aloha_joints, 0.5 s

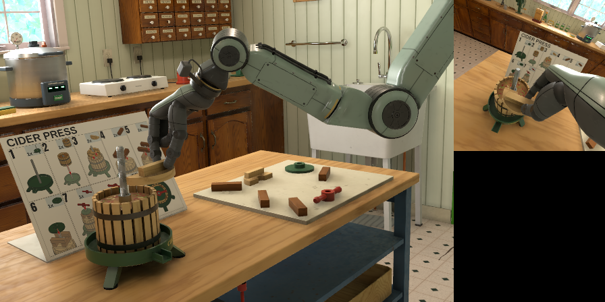R joints 15 29 92 -18 -84 51, 734 -209 226, 26 14 -96, 43 -90 -1, 5, tips 21 39 148, 22 70 150, 8 54 75, -14 51 67. Torso joints 703. Base. Camera 967 839 482, -33 -92 -23, -94 35 -5
[0.256, 0.498, 1.607, -0.307, -1.474, 0.898, 0.04, 0.021, 0.039, 0.148, 0.022, 0.070, 0.150, 0.008, 0.054, 0.075, -0.014, 0.051, 0.067, 0.703, 0.000, 0.000, 0.000]

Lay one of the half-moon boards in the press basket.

[0.251, 0.581, 1.389, -0.305, -1.335, 0.934, 0.00, 0.022, 0.050, 0.145, 0.024, 0.059, 0.147, 0.008, 0.054, 0.075, -0.013, 0.051, 0.068, 0.704, 0.000, 0.000, 0.000]
